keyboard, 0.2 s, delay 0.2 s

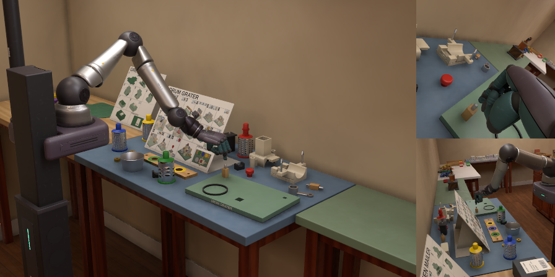R 61 776 2038, 34 94 1, 90 -32 -30, 0, tips 21 44 81, 18 47 124, 6 44 75, -10 40 66, -22 39 60. Base. Camera 1759, 0 32 95, 100 0 0

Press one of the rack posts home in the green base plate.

-
